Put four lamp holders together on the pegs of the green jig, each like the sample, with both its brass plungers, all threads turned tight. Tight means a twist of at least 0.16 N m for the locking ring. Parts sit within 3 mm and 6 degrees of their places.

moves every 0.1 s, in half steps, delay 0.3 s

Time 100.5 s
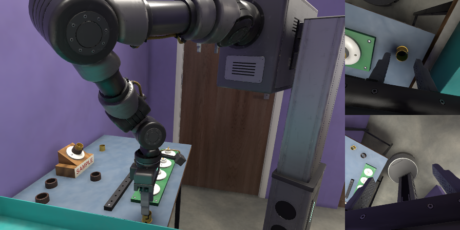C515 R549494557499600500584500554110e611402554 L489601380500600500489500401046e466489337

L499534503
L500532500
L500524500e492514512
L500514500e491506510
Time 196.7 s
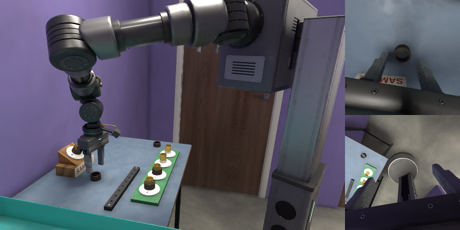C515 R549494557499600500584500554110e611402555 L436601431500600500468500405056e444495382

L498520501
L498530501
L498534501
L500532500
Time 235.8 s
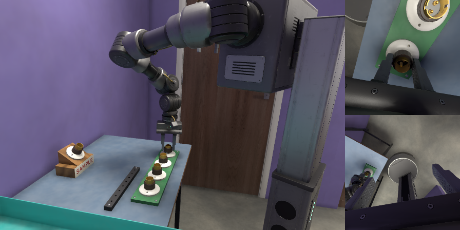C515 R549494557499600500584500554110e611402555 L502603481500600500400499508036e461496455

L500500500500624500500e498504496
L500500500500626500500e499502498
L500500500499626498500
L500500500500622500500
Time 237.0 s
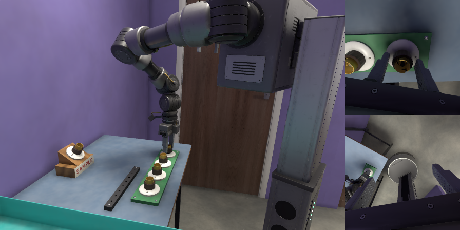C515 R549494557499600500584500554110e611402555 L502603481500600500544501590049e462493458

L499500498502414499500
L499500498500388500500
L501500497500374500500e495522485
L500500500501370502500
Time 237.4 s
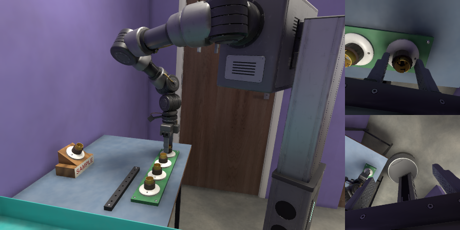C515 R549494557499600500584500554110e611402555 L502603481500600500523500597049e462494457

L502500499501370502500
L502500499500370500500
L500500500500370500500
L500500500501372502500
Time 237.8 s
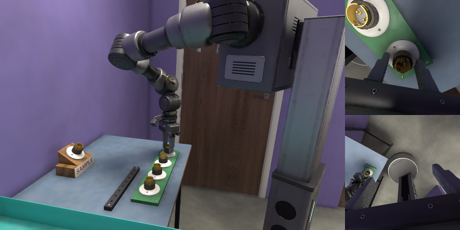C515 R549494557499600500584500554110e611402555 L502603481500600500442500582049e460498453

L500500500501370502500
L500500500500370500500e498520486
L500502500500368500500
L502500499500370500500
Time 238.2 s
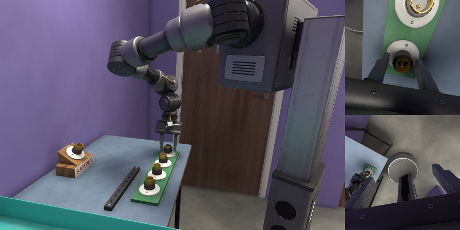C515 R549494557499600500584500554110e611402555 L502603481500600500400500508049e459504449

L502500499500372500500e502520488
L499500498501370502500e500502500
L500500500501370502500
L500500500500370500500e501498502
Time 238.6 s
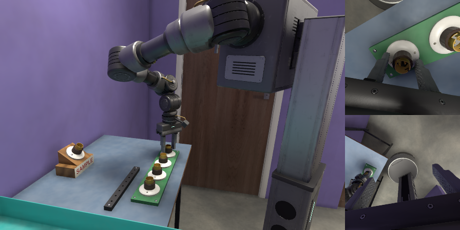C515 R549494557499600500584500554110e611402555 L502603481500600500431500428049e459508446

L500500500500370500500e501496502
L500500500500370500500
L500500500500370500500e501498502
L500500500500370500500e498498501
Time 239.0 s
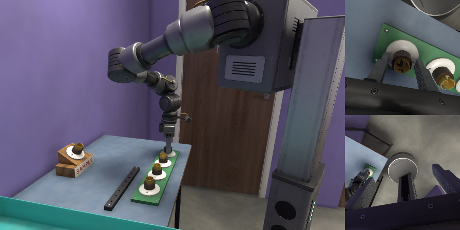C515 R549494557499600500584500554110e611402554 L502603481500600500511500401049e459510446

L498498501500370500500e500494504
L502500499500370500500e500500500
L500500500500370500500
L500500500500374500500e500514491
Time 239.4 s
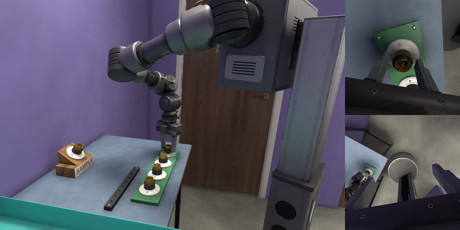C515 R549494557499600500584500554110e611402555 L502603481500600500584500445049e459509446

L499500498500394500500
L500498500500420500500
L502500499500456500500
hold
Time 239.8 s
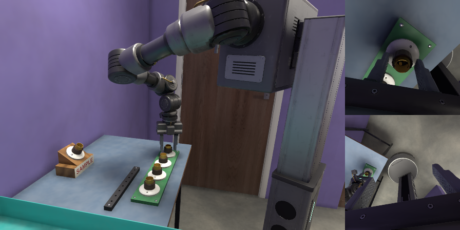C515 R549494557499600500584500554110e611402555 L502603481500600500596500528049e459511445

hold
L500500500500500500500
hold
L500500500500500500460
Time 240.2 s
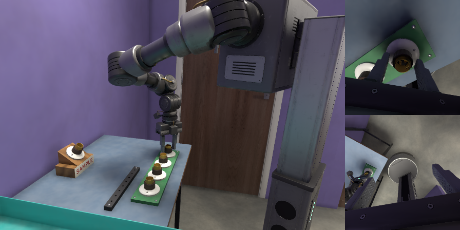C515 R549494557499600500584500554110e611402555 L502603481500600500585500553049e459512444

L500500500500500500460
L500500500500500500460
L500500500500500500463
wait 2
L500500500500514500500
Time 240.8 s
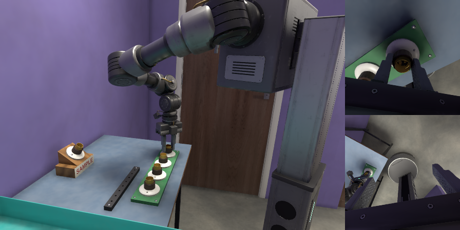C515 R549494557499600500584500554110e611402555 L502603481500600500585500553036e459512444

L500500500500536500500
L500500500500568500500
L500500500500600500500e497478514
L500500500500620500500
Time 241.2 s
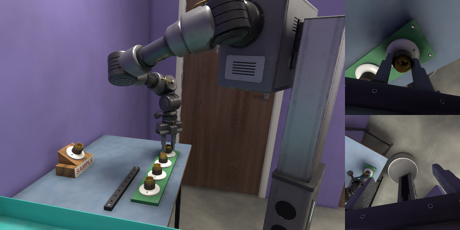C515 R549494557499600500584500554110e611402555 L502603481500600500588500548036e459512444

L500500500500628500500
L502500499500628500500e500476515
L502500499500630500500
L502500499500630500500
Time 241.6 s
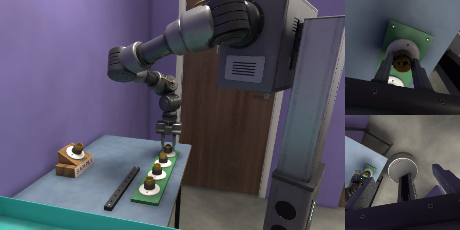C515 R549494557499600500584500554110e611402554 L502603481500600500598500482036e459509446

L502500499500628500500e501474517
L502500499500612500500
L502498499500582500500
L502498499499556498500
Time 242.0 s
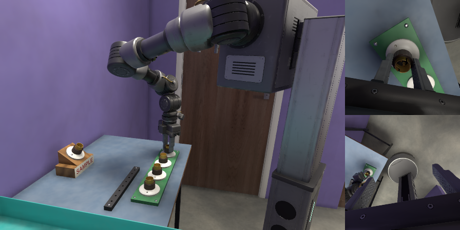C515 R549494557500600500584500554110e611402555 L502603481500600500550500413036e459505449

L502500499499544498500
L502500499500542500500
L502500499500542500500
L502498499498560501500e503484512
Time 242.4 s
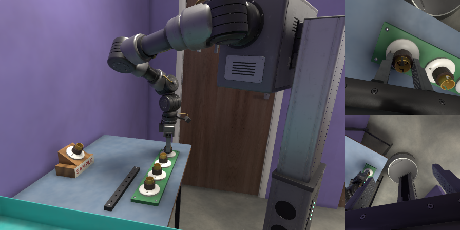C515 R549494557500600500584500554110e611402554 L502603481500600500498500400036e459501451

L502500499498590501500
L502500499500618500500
L502500499499628498500e500490504
L501500497499612498500
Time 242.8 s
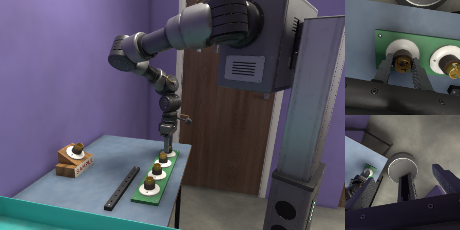C515 R549494557500600500584500554110e611402554 L502603481499600500463500407036e460499453

L501500497498580501500
L501498497500554500500
L501498497498544501500e498504496
L501500497498542501500e496512491
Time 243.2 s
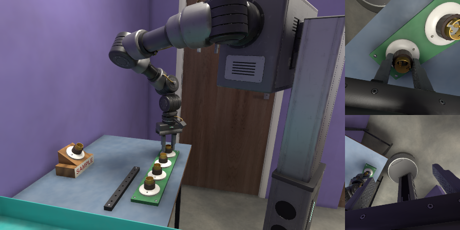C515 R549494557500600500584500554110e611402555 L502603481500600501408500460036e460497455

L501500497500544500500
L499500498499560498500
L499500498497590499500e501498502
L499500498498616501500
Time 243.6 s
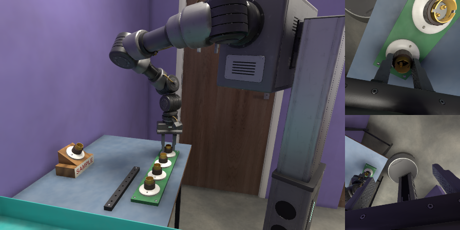C515 R549494557499600500584500554110e611402555 L502603481499600500400499490036e461497455

L501500497500628500500e498504496
L501500497500630500500e499502498
L499500498498628501500e499504498
L499500498498630501500e500500500
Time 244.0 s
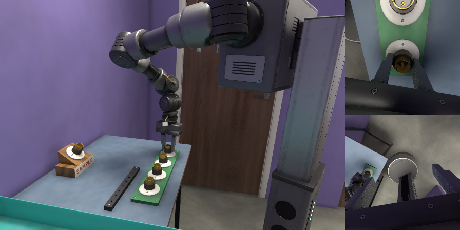C515 R549494557499600500584500554110e611402555 L502603481500600500414500551036e461496455

L499500498498630501500
L499500498500618500500
L499498498500594500500
L500498500498562501513
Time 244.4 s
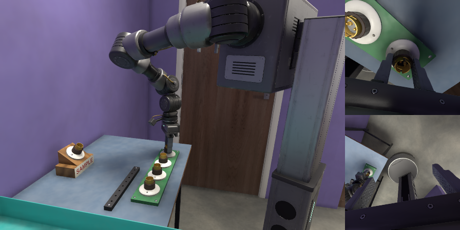C515 R549494557499600500584500554110e611402555 L502603481500600500484500599036e461497455

L500498500498530501500
hold
hold
L500500500500486500500
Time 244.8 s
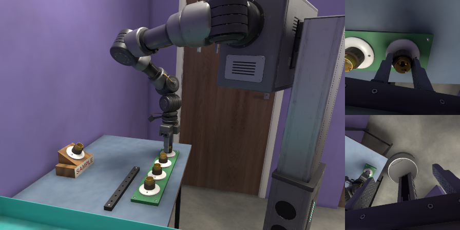C515 R549494557500600500584500554110e611402555 L502603481500600500540500592038e461494457

L500500500500462500500
L500500500500430500500
L500500500500400500500
L500500500500380500500
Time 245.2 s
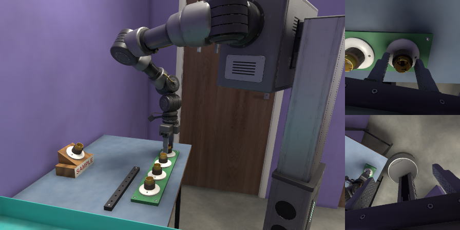C515 R549494557499600500584500554110e611402555 L502603481500600500536500593049e462494457

L500500500501372502500
L500502500501370502500e495524483
L500500500501370502500
L498500501500370500500
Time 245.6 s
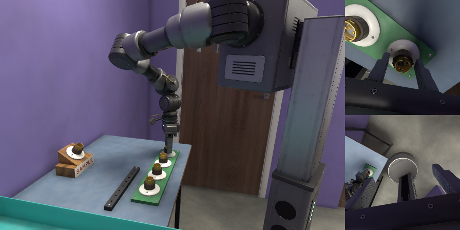C515 R549494557499600500584500554110e611402555 L502603481500600500469500595049e460498454

L500500500502370499500
L502502499500370500500
L501500497501370502500
L500500500501370502500e502520488
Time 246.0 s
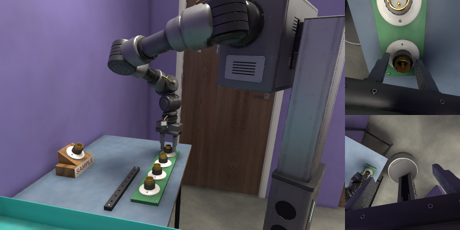C515 R549494557499600500584500554110e611402555 L502603481500600500407500536049e459503450

L500500500500370500500
L501500502500370500500e500508496
L500500500500370500500e500502500
L500500500501370502500
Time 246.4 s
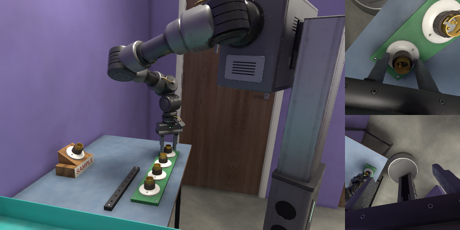C515 R549494557499600500584500554110e611402555 L502603481500600500413500452049e459508447

L500500500500368500500e501498502
L501500497500368500500e501498502
L500498500500372500500e499496503
L502500499500372500500e501500502
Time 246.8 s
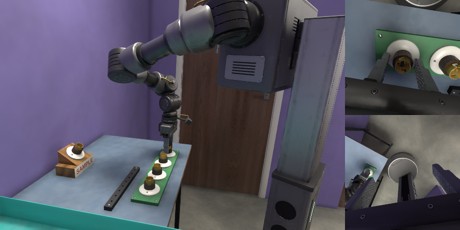C515 R549494557499600500584500554110e611402555 L502603481500600500482500402049e459510446

L500500500500372500500
L500500500500368500500e501498502
L499500498500368500500e500500500
L498498501500370500500
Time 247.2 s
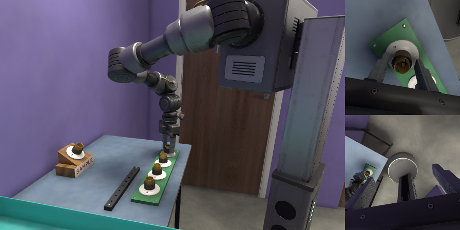C515 R549494557499600500584500554110e611402555 L502603481500600500564500423049e459510446

L500500500500370500500e500500500
L500500500500382500500e499496503
L500500500501406502500
L502500499500440500500
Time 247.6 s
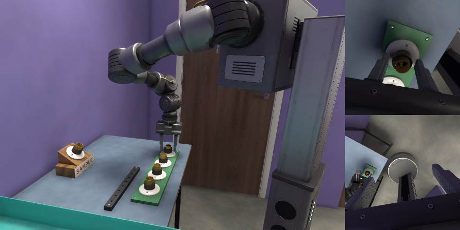C515 R549494557499600500584500554110e611402555 L502603481500600500600500501049e459510445

L502500499500472500500
hold
hold
L500500500500500500500
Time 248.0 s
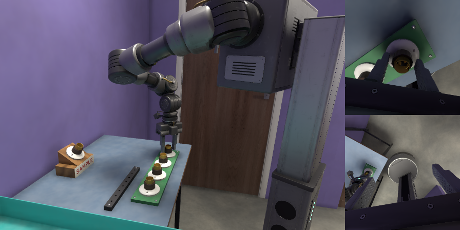C515 R549494557499600500584500554110e611402554 L502603481500600500584500555049e459511445

L500500500500500500460
L500500500500500500460
L499500498500500500460
L499500498500500500460
L500500500500500500490
L500500500500500500490
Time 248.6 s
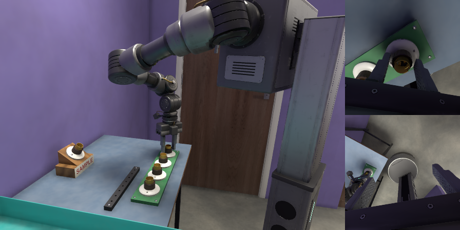C515 R549494557499600500584500554110e611402554 L502603481500600500583500556039e459511445

L500500500500504500490
L500500500500524500500
L500500500500552500500
L500500500500586500500e498480512
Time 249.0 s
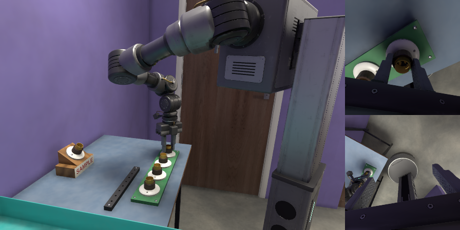C515 R549494557499600500584500554110e611402554 L502603481500600500583500556036e459511445

L500500500500612500500
L500500500500626500500
L502500499500630500500e501474517
L502500499500630500500
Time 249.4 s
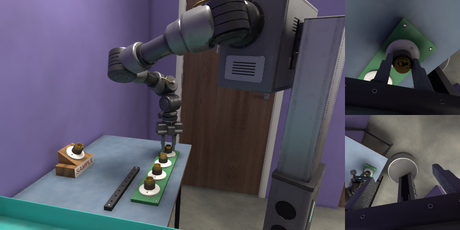C515 R549494557499600500584500554110e611402554 L502604481500600500598500518036e459509446

L502500499498630501500
L500500500498630501500e504476520
L500500500500630500500
L500500500499630498500e505470522
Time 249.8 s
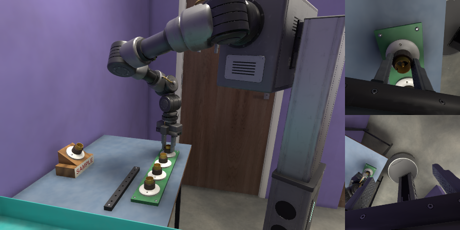C515 R549494557500600500584500554110e611402555 L502604481500600500577501436036e459504449

L502500499498630501500
L502500499498630501500
L502500499500632500500e502492506
L502500499499630498500e498504494
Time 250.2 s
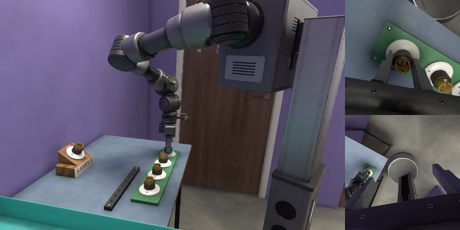C515 R549494557500600500584500554110e611402555 L502604481500600500499500400036e460499453

L502500499500624500500e497508493
L501500497500598500500
L499500498500568500500
L499500498497550499500
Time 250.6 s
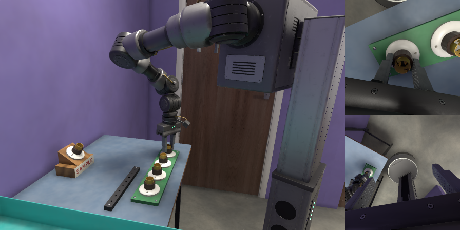C515 R549494557499600500584500554110e611402555 L502604481500600500422500437036e461497455

L499500498498544501500e501500502
L499500498500542500500e496510491
L499500498500548500500
L501500497500574500500
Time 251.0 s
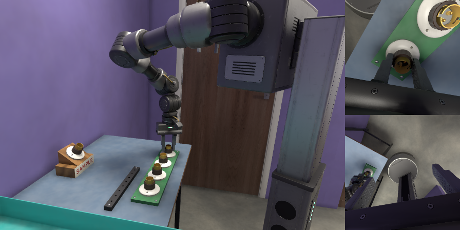C515 R549494557499600500584500554110e611402555 L502604481500600500402500479036e461496455

L501500497498606501500e502498504
L501500497498624501500
L501500497498630501500e498506496
L499500498499630498500
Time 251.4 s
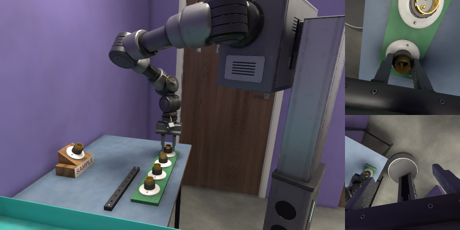C515 R549494557499600500584500554110e611402555 L502604481500600501402500521036e461497455

L499500498499630498500e498502496
L500500500500630500500e500498500
L500500500498626501500
L500500500498606501500
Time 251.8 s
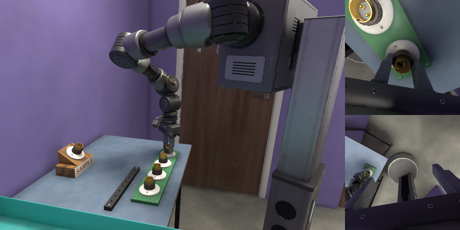C515 R549494557499600500584500554110e611402555 L502604481500600500453500588036e461497455

L500498500500580500513
L500498500500544500500
L500498500500518500500
hold
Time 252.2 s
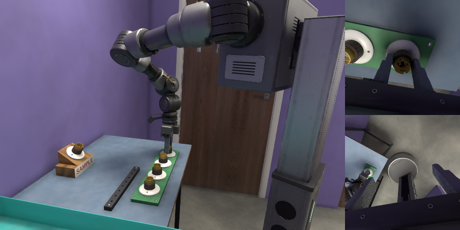C515 R549494557499600500584500554110e611402555 L502604481500600500529500596036e461495456

hold
hold
L500500500500496500500
L500500500500476500500
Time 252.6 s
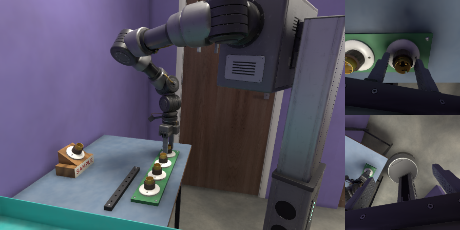C515 R549494557499600500584500554110e611402555 L502604481500600500542500591049e462494457

L499500498500452500500
L499500498500420500500
L500500500500396500500
L500500500501382502500
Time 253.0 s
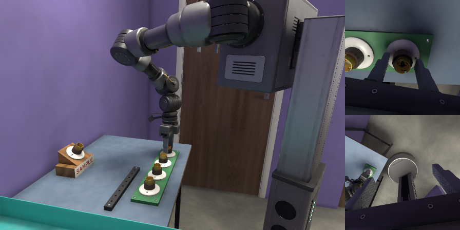C515 R549494557499600500584500554110e611402555 L502604481500600500533500594049e462494457

L500502500501378502500
L502500499500378500500
L500500500500378500500
L500500500500378500500e495520483
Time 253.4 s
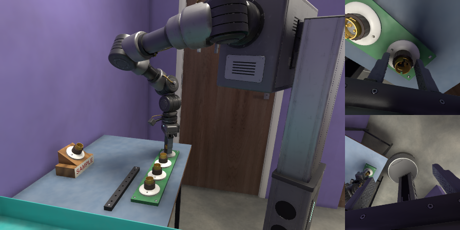C515 R549494557499600500584500554110e611402555 L502604481500600500465500594049e460499453

L502502499501380502500
L500500500501378502500
L500500500500378500500
L500500500500378500500
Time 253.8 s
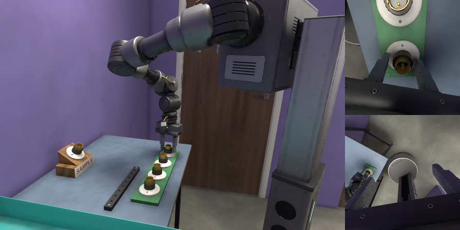C515 R549494557499600500584500554110e611402555 L502604481500600500407500537049e459504450

L502500499500380500500
L500500500501378502500e501512493
L500500500501376502500e499496503
L500500500501378502500
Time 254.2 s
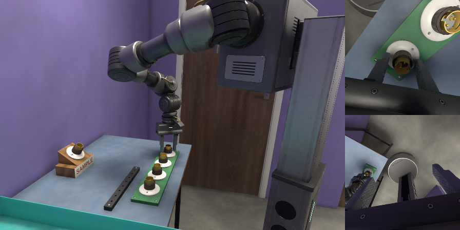C515 R549494557499600500584500554110e611402555 L502604481500600500409500458049e459509446

L500500500500384500500e500506496
L500500500500402500500e500500500
L500498500500426500500e499488507
L500500500500460500500
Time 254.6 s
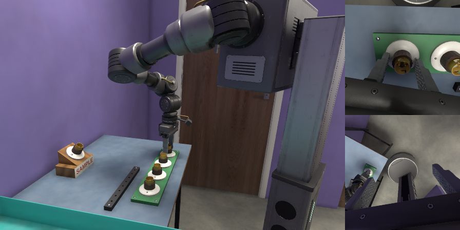C515 R549494557499600500584500554110e611402555 L502604481500600500470500405049e459510446

L500500500500484500500
hold
hold
L502500499500500500460
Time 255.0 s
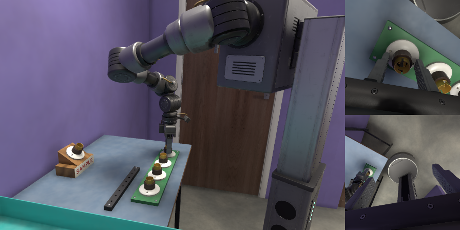C515 R549494557499600500584500554110e611402555 L502604481500600500513500401049e459509446

L502500499500500500460
L500500500500500500460
L500498500500500500460
L500500500500500500490
L500500500500500500490
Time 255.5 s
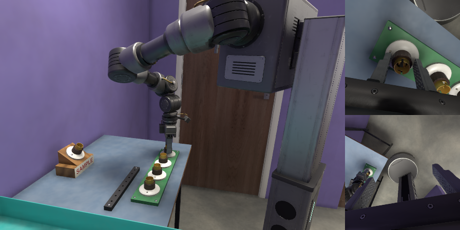C515 R549494557499600500584500554110e611402555 L502604481500600500514500401037e459510446

L500500500500504500490
L500500500500520500500
L500500500500542500500
L500500500500568500500
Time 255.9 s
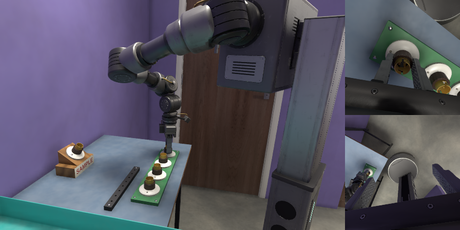C515 R549494557499600500584500554110e611402555 L502604481500600500514500401036e459510446

L500500500500588500500
L500500500500598500500e499478513
L500500500500604500500
L500500500500604500500
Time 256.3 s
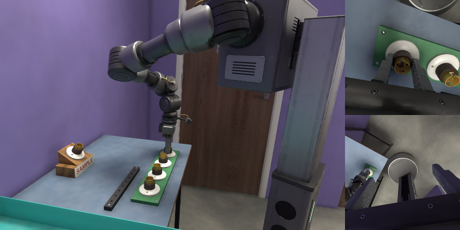C515 R549494557499600500584500554110e611402555 L502604481500600500481500402036e459508447

L500500500500602500500
L500500500500604500500
L499500498500602500500e503476516
L500500500498604501500
